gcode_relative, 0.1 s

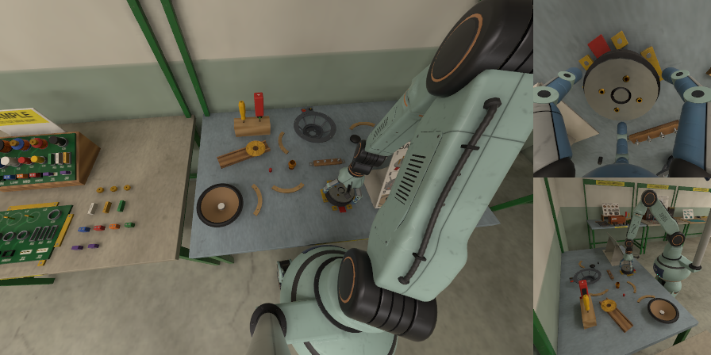R 326 -151 55, -2 -1 -100, 87 50 -3, 122, tips 0 -69 147, 60 35 147, -60 34 147. Base. Camera 34 203 751, 48 -5 -87, -10 -99 0

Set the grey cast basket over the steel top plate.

G91 G1 X3.2 Y0.2 Z9.4 A0.0 B0.0 C1.0 S122.6
